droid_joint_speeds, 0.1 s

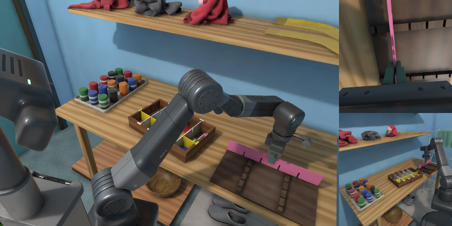R joints 53 50 55 0 75 55, 390 -551 74, 0 0 -100, -95 30 0, 3. Torso joints 322. Base. Camera -315 -293 768, 78 19 -60, 24 -97 1

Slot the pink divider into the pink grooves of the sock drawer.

[-0.13, -0.28, 0.06, 0.00, 0.22, 0.13, 1.00, 0.000, 0.000, 0.000, 0.00]
